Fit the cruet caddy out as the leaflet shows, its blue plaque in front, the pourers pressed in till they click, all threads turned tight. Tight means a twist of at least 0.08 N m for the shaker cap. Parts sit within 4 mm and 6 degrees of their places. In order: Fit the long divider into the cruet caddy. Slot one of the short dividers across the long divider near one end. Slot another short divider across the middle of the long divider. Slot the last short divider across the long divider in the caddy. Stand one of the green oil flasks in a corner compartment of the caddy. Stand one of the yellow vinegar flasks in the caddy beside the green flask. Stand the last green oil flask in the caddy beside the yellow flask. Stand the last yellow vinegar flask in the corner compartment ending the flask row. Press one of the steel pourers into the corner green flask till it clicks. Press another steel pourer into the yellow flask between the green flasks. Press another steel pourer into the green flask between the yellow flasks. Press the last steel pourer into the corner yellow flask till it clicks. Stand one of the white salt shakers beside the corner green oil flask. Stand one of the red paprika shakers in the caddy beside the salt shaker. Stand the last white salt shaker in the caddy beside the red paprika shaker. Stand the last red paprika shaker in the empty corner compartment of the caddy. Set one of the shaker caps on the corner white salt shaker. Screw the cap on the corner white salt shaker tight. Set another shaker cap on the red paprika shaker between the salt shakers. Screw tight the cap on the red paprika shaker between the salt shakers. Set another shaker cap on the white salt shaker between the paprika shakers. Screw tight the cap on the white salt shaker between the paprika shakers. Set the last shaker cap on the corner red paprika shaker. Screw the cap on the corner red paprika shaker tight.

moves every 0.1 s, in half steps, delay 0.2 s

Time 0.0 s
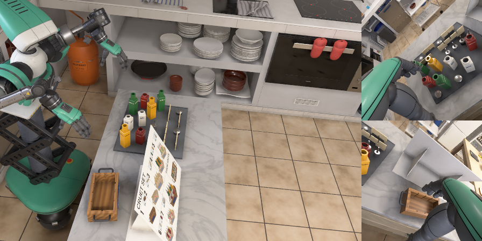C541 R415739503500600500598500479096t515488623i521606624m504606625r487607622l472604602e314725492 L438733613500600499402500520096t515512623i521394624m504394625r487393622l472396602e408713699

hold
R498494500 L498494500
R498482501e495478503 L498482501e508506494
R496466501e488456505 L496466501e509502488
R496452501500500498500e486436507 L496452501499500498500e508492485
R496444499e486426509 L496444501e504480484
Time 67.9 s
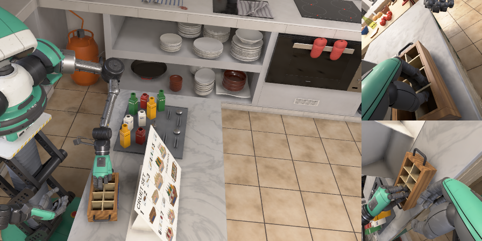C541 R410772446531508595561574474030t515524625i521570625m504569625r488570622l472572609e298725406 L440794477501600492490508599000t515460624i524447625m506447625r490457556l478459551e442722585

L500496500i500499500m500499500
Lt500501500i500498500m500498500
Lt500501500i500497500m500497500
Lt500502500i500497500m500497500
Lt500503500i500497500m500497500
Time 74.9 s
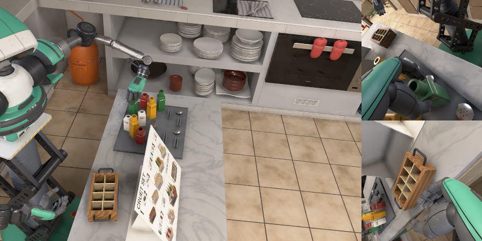C541 R410772446531508595561574474030t515524625i521570625m504569625r488570622l472572609e298726406 L464781610500600500545500589032t515477624i524430625m506430625r490460560l479460554e401706637

L499404494500478500500
L497386485500468500500r500499498l500499499
L496384472500462500500e453496515
L494388455500462500500e459500515
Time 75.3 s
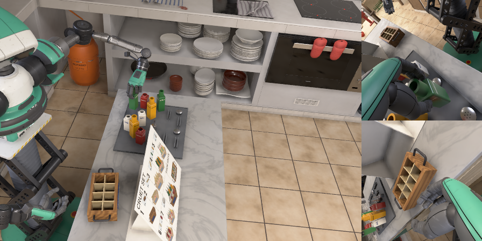C541 R410772446531508595561574474030t515524625i521570625m504569625r488570622l472572609e298726406 L464769609500600500536500593032t515477624i524430626m506430625r490459558l479459552e397704638

L493402435500462500500r499499499e467502509
L492418414500462500500e474498506
L487448398500460500500
L486470386500460500500
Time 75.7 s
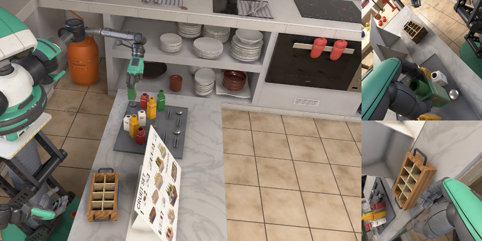C541 R410772446531508595562574474030t515524625i521570625m504569625r488570622l472572609e298725406 L462747599500600500510500599032t515477624i524430626m506430625r490458556l478458551e389704641

L483488381500460500500
L484498377498462500500
L486502377498462500500
L486504377498462500500
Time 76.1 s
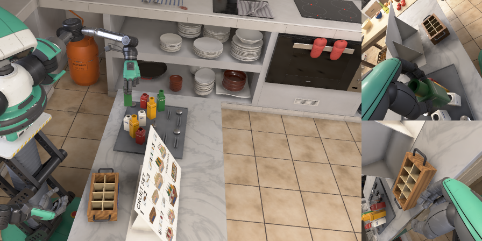C541 R410772446531508595561574474030t515524625i521570625m504569625r488570622l472572609e298725406 L459742576500600501483499599032t515477624i524430626m506430625r490457556l478458551e387703641

L486504377498460500500
L484504377499460498500
L484502377499460498500
L486502377500462498500
